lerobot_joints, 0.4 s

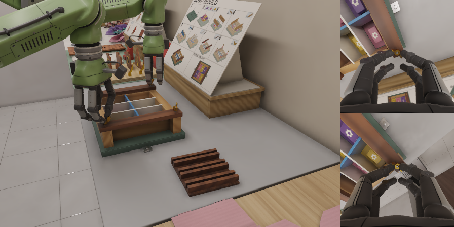R joints -18 -30 60 76 129 135 -82, 402 -98 102, 0 0 -100, -65 -76 0, 8, tips 19 -12 145, 18 12 145, -18 9 144, -18 -9 144. L joints -10 34 12 52 138 122 33, 623 104 103, 0 0 -100, 42 91 0, 13, tips 18 14 147, 18 -15 147, -18 -14 147, -18 14 147. Torso joints 790. Base. Camera 352 -714 407, 33 83 -45, 93 -37 -1
{"right_j1.pos": -17.5, "right_j2.pos": -29.9, "right_j3.pos": 60.0, "right_j4.pos": 76.2, "right_j5.pos": 129.4, "right_j6.pos": 134.9, "right_j7.pos": -82.3, "right_grip.pos": 6, "right_thumb_x.pos": 18.7, "right_thumb_y.pos": -12.0, "right_thumb_z.pos": 145.0, "right_index_x.pos": 18.4, "right_index_y.pos": 11.6, "right_index_z.pos": 145.0, "right_middle_x.pos": -18.4, "right_middle_y.pos": 9.4, "right_middle_z.pos": 144.2, "right_ring_x.pos": -18.4, "right_ring_y.pos": -8.9, "right_ring_z.pos": 144.4, "left_j1.pos": -9.7, "left_j2.pos": 34.3, "left_j3.pos": 12.0, "left_j4.pos": 52.2, "left_j5.pos": 138.3, "left_j6.pos": 121.6, "left_j7.pos": 33.2, "left_grip.pos": 10, "left_thumb_x.pos": 18.3, "left_thumb_y.pos": 14.3, "left_thumb_z.pos": 147.0, "left_index_x.pos": 18.4, "left_index_y.pos": -14.6, "left_index_z.pos": 146.8, "left_middle_x.pos": -18.4, "left_middle_y.pos": -14.3, "left_middle_z.pos": 146.6, "left_ring_x.pos": -18.4, "left_ring_y.pos": 14.5, "left_ring_z.pos": 146.8, "t1.pos": 789.6, "forward.pos": 0.0, "left.pos": 0.0, "turn_left.pos": 0.0}

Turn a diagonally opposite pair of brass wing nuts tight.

{"right_j1.pos": -17.9, "right_j2.pos": -22.2, "right_j3.pos": 50.8, "right_j4.pos": 80.0, "right_j5.pos": 126.3, "right_j6.pos": 139.5, "right_j7.pos": -35.5, "right_grip.pos": 12, "right_thumb_x.pos": 18.7, "right_thumb_y.pos": -15.0, "right_thumb_z.pos": 147.0, "right_index_x.pos": 18.4, "right_index_y.pos": 15.7, "right_index_z.pos": 147.1, "right_middle_x.pos": -18.4, "right_middle_y.pos": 14.4, "right_middle_z.pos": 146.2, "right_ring_x.pos": -18.4, "right_ring_y.pos": -14.9, "right_ring_z.pos": 146.4, "left_j1.pos": -11.0, "left_j2.pos": 29.6, "left_j3.pos": 18.0, "left_j4.pos": 51.5, "left_j5.pos": 137.6, "left_j6.pos": 122.3, "left_j7.pos": -13.9, "left_grip.pos": 10, "left_thumb_x.pos": 18.3, "left_thumb_y.pos": 14.5, "left_thumb_z.pos": 147.0, "left_index_x.pos": 18.4, "left_index_y.pos": -14.3, "left_index_z.pos": 146.7, "left_middle_x.pos": -18.4, "left_middle_y.pos": -14.6, "left_middle_z.pos": 146.7, "left_ring_x.pos": -18.4, "left_ring_y.pos": 14.2, "left_ring_z.pos": 147.0, "t1.pos": 789.5, "forward.pos": -0.1, "left.pos": 0.0, "turn_left.pos": 0.0}
